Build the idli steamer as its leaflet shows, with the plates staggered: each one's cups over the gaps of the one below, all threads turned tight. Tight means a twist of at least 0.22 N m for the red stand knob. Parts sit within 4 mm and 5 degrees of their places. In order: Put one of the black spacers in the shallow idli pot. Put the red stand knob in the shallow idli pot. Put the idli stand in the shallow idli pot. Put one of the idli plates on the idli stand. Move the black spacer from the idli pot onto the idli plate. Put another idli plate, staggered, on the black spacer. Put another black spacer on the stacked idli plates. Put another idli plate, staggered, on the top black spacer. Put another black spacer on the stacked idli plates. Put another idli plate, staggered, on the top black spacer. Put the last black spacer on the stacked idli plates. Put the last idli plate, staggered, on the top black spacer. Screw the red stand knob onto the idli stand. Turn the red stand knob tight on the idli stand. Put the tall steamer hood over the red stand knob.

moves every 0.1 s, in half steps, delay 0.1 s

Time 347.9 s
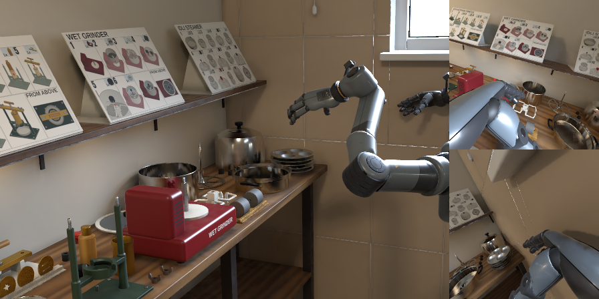C513 R678605832416552485480498598096t517487622i529606624m506607625r482607621e754663788 L567585722487567573599504514096t517513622i529394624m506393625r482393621e587608616

hold
R498500500
R488502500504498499500
R471504502509496495500
R455508503516492490500
R439514505520490487500
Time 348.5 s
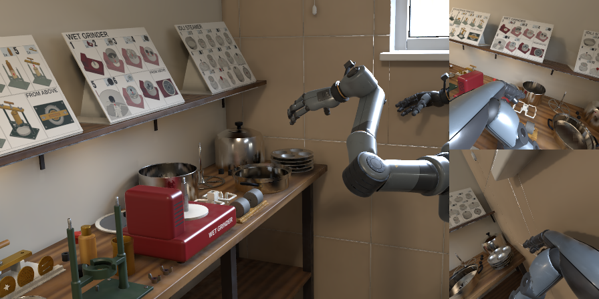C513 R675606833417554485479495598096t517487622i529606623m506607625r482607621e754662788 L567585722487567573599504514096t517513622i529394624m506393625r482393621e587608616

R425522503527488484500
R413530497531484483500
R406540492536482479500
R405552489540480478500
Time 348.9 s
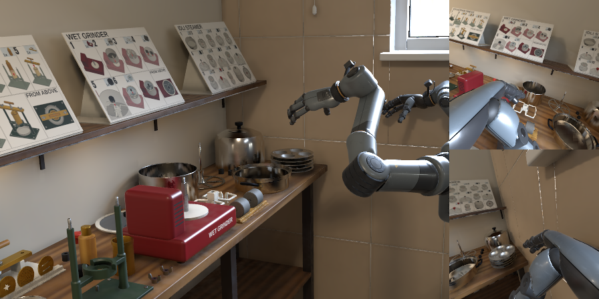C513 R659611833426566488468480592096t517487622i529606623m506607625r482607621e754657792 L567585722487567573599504514096t517513622i529394624m506393625r482393621e587608616

R405562485542476476500
R412570480544474474500
R423578476542474476500
R436580472540474478500e498474512
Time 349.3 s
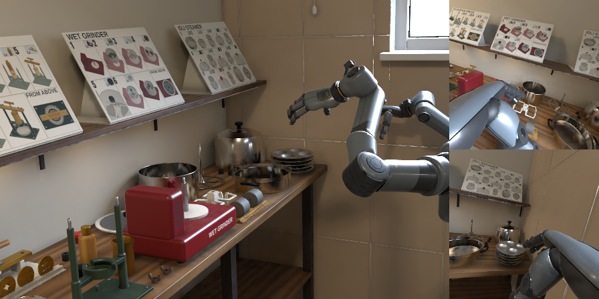C513 R639625831442581500447462575096t517487622i529606623m506607625r482607621e752650797 L567585722487567573599504514096t517513622i529394624m506393625r482393621e587608616

R447580474538474478500e502468512
R461578476534474479500e498476510
R471570477529478482500e503482507
R481556481522482487500e501484504
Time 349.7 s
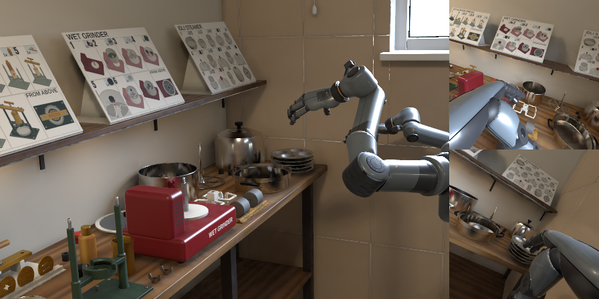C513 R628642826456588514426455551096t517487622i529606623m506607625r482607621e752644800 L567585722487567573599504514096t517513622i529394624m506393625r482393621e587608616

R490540486516486490500e502490502
R495524491509492495500e504494501
R499510496502496498500e502498500
hold
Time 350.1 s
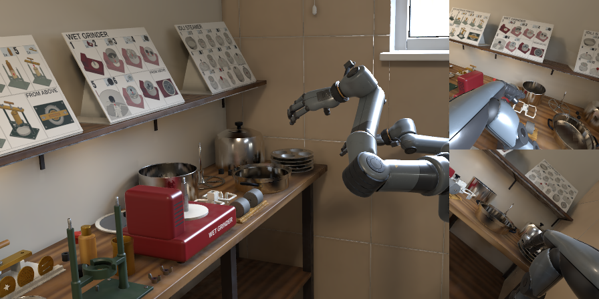C513 R625652823461589522418455537096t517487622i529606623m506607625r482607621e752642801 L567585722487567573599504514096t517513622i529394624m506393625r482393621e587608616

hold
hold
L500502500
L497510506498504502500
L494526513491510503500e493518505
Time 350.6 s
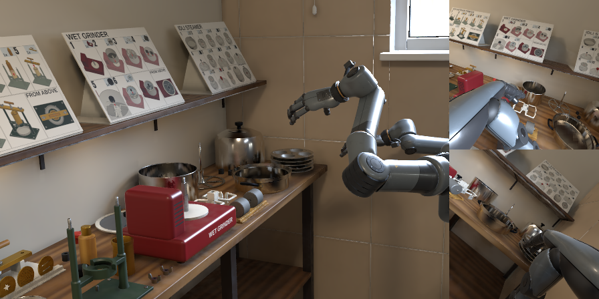C513 R625652823461590521418456536096t517487622i529606623m506607625r482607621e752642801 L567585722487567573599504514096t517513622i529394624m506393625r482393621e587608616

L488548523485518506500e488534510
L483568530481526507500e488546510
L483588534478534511500e490562513
L484606536476538514500e492580515
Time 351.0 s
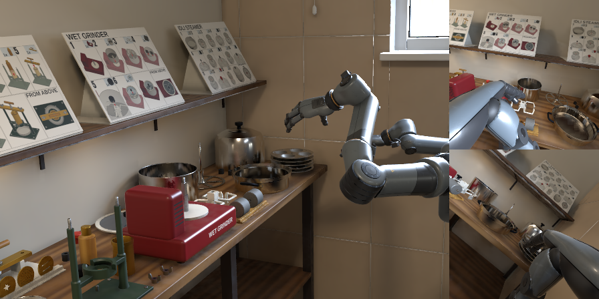C513 R625652823461590521418456536096t517487622i529606623m506607625r482607621e752642801 L565595727494574567600508500096t517513622i529394623m506393625r482393621e586614618

L487622534475542516500e501586508
L490634529475546518500e511600506
R500500500 L495642521479546521500e522606503
L500644514480544523500e535610497
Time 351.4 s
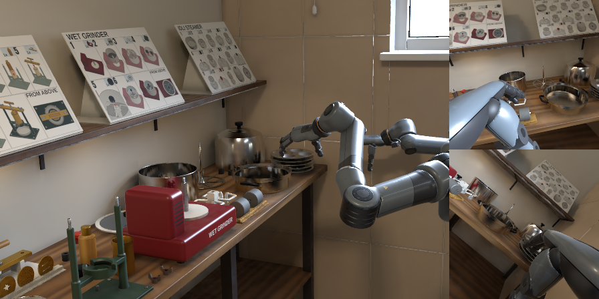C513 R625652823461590521418456536096t517487622i529606623m506607625r482607621e752641801 L563622734504585553592517465096t517513622i529394623m506393625r482393621e586633621

L507642505482544526500e548608493
L512636498486540528500e560602489
L515628492488534528500e569594488
L518616487490530527500e573580487
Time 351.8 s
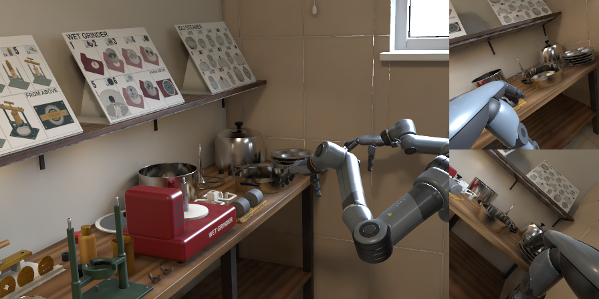C513 R625652823461590521418456536096t517487622i529606623m506607625r482607621e752642801 L564653735502592540571527435096t517513622i529394623m506393625r482393621e596657619

L519600485490526525500e573566487
R500500500 L517582484492520523500e566554490
L515566484493514519500e556540490
L512548488494510513500e544528493
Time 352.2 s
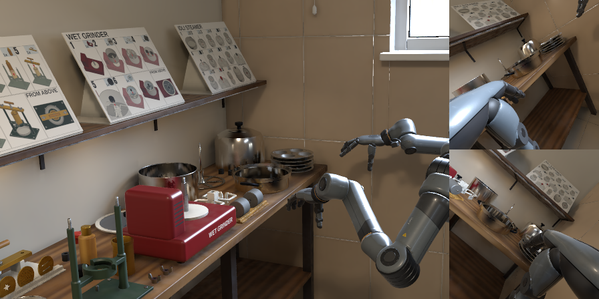C513 R625652823461590521418456536096t517487622i529606623m506607625r482607621e752642801 L567675732492593535551534421096t517513622i529394623m506393625r482393621e611672617

L507528491497506510500e529516496
L503514496
hold
hold
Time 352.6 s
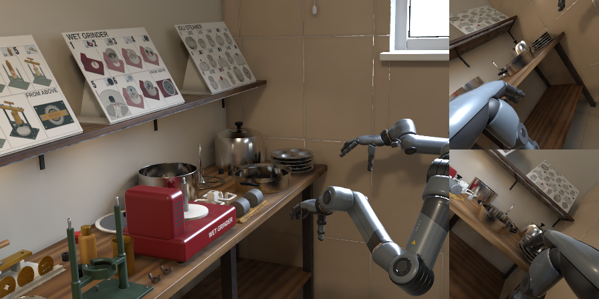C513 R625652823461590521418456536096t517487622i529606623m506607625r482607621e752642801 L568682730486593533544536418096t517513622i529394623m506393625r482393621e618676615

L500498500
Re492518497
Re485548490
Re476566484
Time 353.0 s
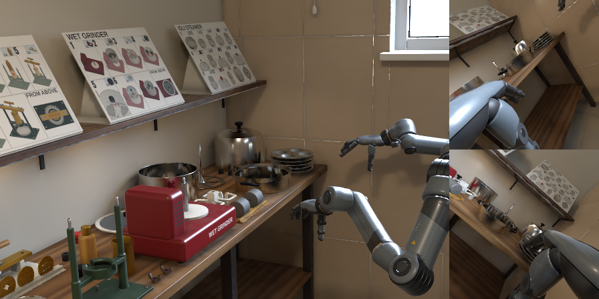C513 R625652823461590521418456536096t517487622i529606623m506607625r482607621e751643800 L568682730486593533544535418096t517513622i529394623m506393625r482393621e618676616

R500500502e471570479
Re467570477
R502498500e464566474
Re460564472
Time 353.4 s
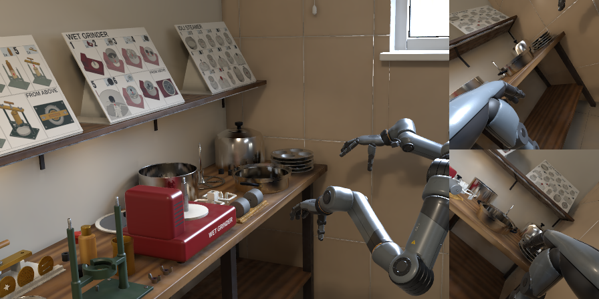C513 R625652823461590520418456536096t517487622i529606623m506607625r482607621e745658796 L568682730486593533544535418096t517513622i529394623m506393625r482393621e618676616

Re456560469
R500502500e467542477
Re485518490
hold
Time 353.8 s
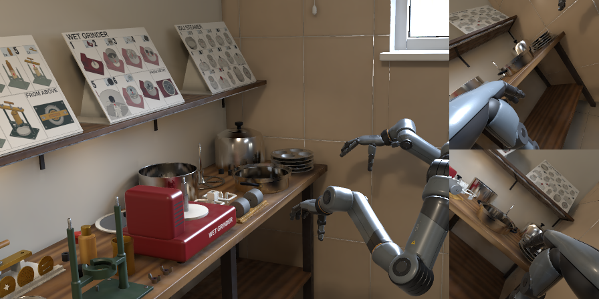C513 R625652823461590520418456536096t517487622i529606623m506607625r482607621e737670790 L568682730486593533544535418096t517513622i529394623m506393625r482393621e618676616

hold
hold
R500498500 L500498500
R500492500e500492500 L500492500e500492500
R500484500e500484498 L500484500e500482500
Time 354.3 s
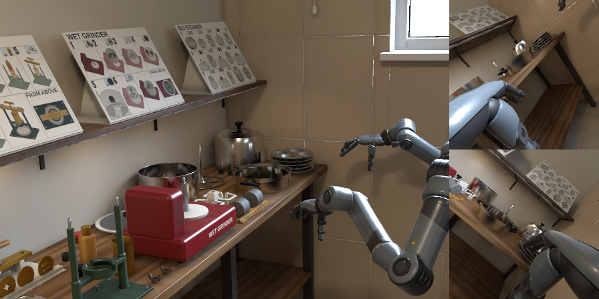C513 R625652823461590520418456536096t517487622i529606623m506607625r482607621e737671790 L568682730486593533544535418096t517513622i529394623m506393625r482393621e618676616

R500476500e500476498 L500478500e502476500
R500470500e502470500 L500472498e502470500
R500464500e502464500 L500464498e500464498
R500458500e500460500 L500456500e498460500
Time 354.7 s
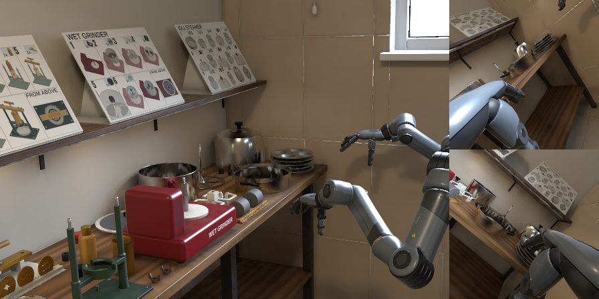C513 R625646823461590521418456536096t517487622i529606623m506607625r482607621e737665790 L568676730486593533544535418096t517513622i529394623m506393625r482393621e618671616

R500450500e497456504 L502450500e496456501
R500450500e497456504 L502450500e496456501
R500454500e500458502 L500454500e498458502
R500460500e502460500 L500460500e500460500
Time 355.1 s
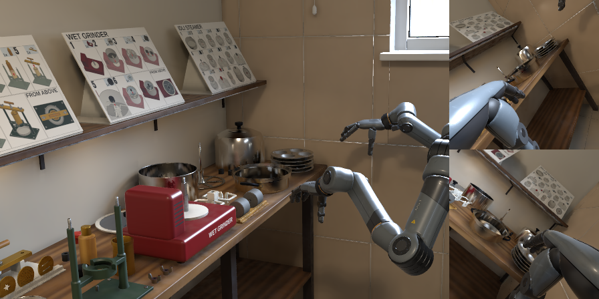C513 R625635823461590520418456536096t517487622i529606623m506607625r482607621e736656791 L569665730486593533544535418096t517513622i529394623m506393625r482393621e617662616

R500460500e502460498 L500462500e500460500
R500460500e500460498 L500460500e500460500
R500458500e500460500 L500458500e500458500
R500458500e500460500 L500456500e498458500
